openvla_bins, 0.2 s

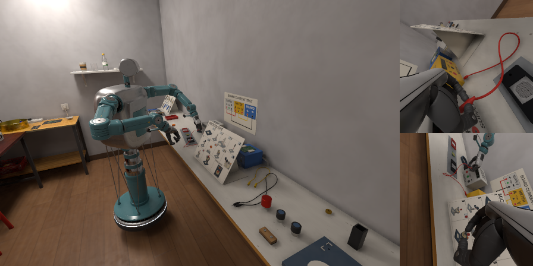R -149 69 1211, 34 92 19, 46 -34 82, 8, tips 17 30 107, 18 63 108, 6 44 74. L -4 -21 1739, 22 87 43, -43 -31 85, 1, tips 18 -35 106, 19 -56 108, 6 -45 63. Base. Camera 698, -4 -93 -36

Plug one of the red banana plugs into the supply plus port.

128 128 128 128 128 128 21 128 128 128 128 128 128 128 128 128 129 145 148 126 130 130 0 128 128 128 128 128 128 128 128 128 128 128 128
